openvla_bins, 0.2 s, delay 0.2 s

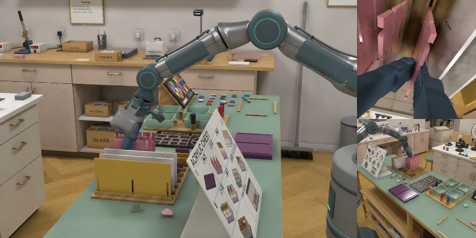R -167 88 1521, -33 88 35, -20 30 -93, 4. Base. Camera 1522, -1 -95 -30

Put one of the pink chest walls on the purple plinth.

128 93 118 128 128 128 0 128 128 128
